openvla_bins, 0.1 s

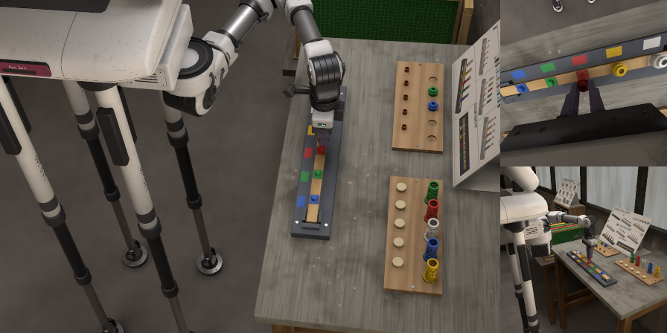R 178 -72 1817, 7 62 78, 16 -78 61, 18. Base. Camera 2352, -7 -62 -78

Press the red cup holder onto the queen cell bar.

127 130 130 128 128 128 20 128 128 128
